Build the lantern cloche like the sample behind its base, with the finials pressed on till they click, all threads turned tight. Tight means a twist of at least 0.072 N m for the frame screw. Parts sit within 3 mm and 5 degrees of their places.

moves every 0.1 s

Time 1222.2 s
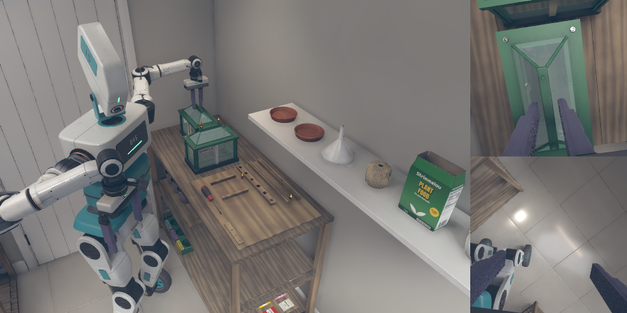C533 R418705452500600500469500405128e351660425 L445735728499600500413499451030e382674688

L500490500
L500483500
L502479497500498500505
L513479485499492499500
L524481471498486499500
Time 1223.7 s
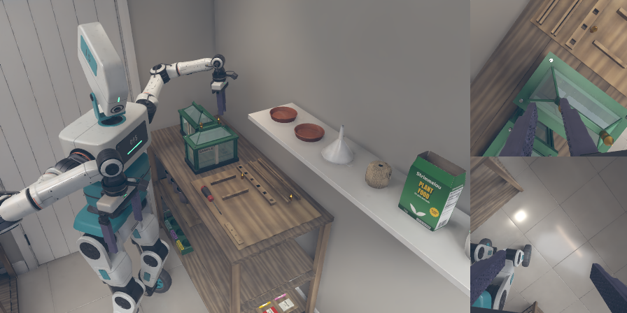C533 R418705452500600500469500405128e351660425 L484720679506600494477496403035e408671689

L525528457500481500500
L522534459500482501500
L519539461500483501500
L517542462500484501500
L516542463501484502500
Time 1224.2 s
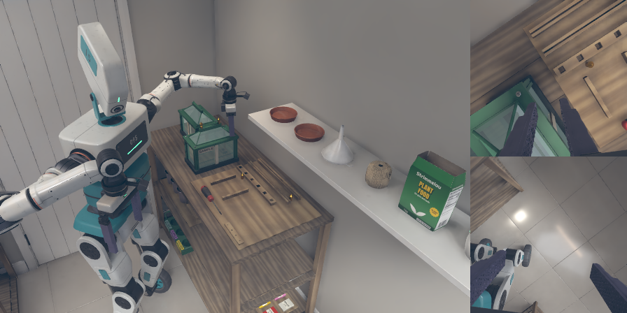C533 R418705452500600500469500405128e351660425 L496740656505600497510496401035e424679687

L516542463501485502500
L517543463500485501500
L516543463500484501500
L515542464501485502500
L515539466501486501500
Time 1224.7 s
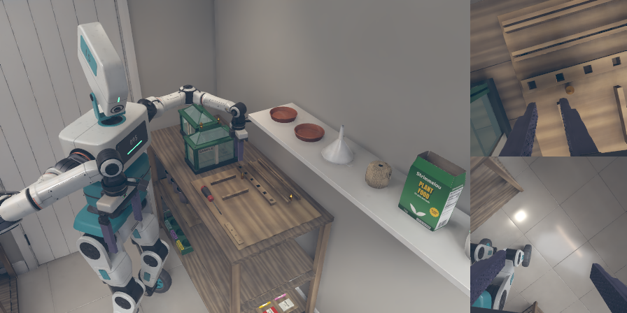C533 R418705452500600500469500405128e351660425 L505763636501600499539499408035e442695677

L512529474501489500500
L507519483500493500500
L503509491
L501503497500499500500
hold
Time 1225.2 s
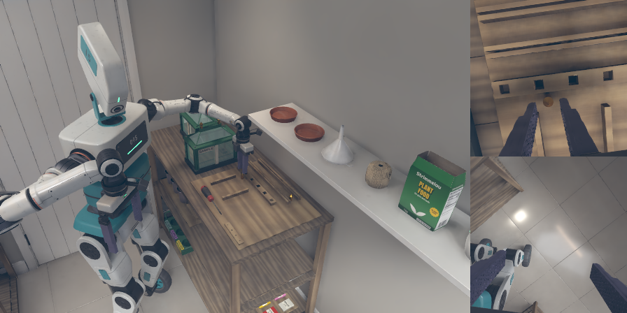C533 R418705452500600500469500405128e351660425 L509773627500600500549500413035e448702671

hold
hold
hold
L500504501
L500509501
L500514500
